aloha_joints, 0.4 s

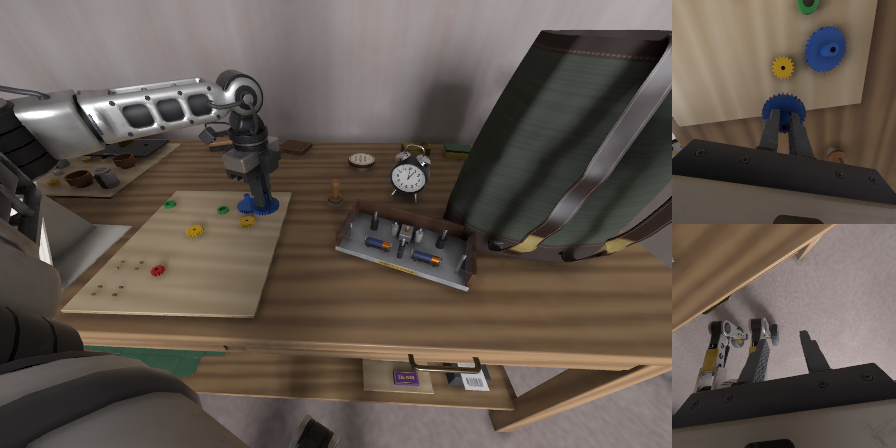R joints 129 73 -109 124 109 -99 42, 329 -290 946, 0 0 -100, 16 -99 0, 44. L joints 103 70 -100 98 -86 92 -58, 431 380 869, 0 1 -100, 100 7 0, 14. Torso joints 291. Base. Head 27 41. Camera 115 38 1172, 67 34 -66, 45 -89 0
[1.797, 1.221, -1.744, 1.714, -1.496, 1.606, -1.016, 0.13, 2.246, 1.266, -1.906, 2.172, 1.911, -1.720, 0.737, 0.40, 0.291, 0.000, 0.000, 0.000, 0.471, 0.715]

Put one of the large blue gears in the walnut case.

[1.787, 0.938, -1.724, 1.640, -1.446, 1.589, -0.811, 0.08, 2.244, 1.268, -1.907, 2.173, 1.909, -1.718, 0.736, 0.40, 0.291, 0.000, 0.000, 0.000, 0.469, 0.715]
